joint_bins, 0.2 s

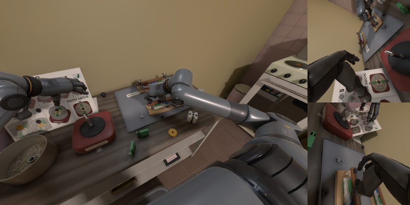R joints 9 69 -11 139 56 -62 2, 508 -217 104, 28 -14 -95, 66 75 9, 15, tips 18 24 108, 26 68 109, 6 43 74, -13 40 67. L joints 39 60 -21 123 67 -67 -25, 600 158 196, 51 10 -86, -31 95 -8, 96, tips 17 13 122, 29 -106 123, 6 -107 125, -18 -107 121. Torso joints 591. Base. Camera 125 -34 509, 65 -30 -70, -41 -91 0

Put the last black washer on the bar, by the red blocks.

115 135 144 125 166 138 86 41 128 128 128 128 128 128 128 128 128 128 128 128 128 128 128 128 128 128 128 255 128 128 128 128 128 128 128 128 128 128 128 128 128 128 128 128
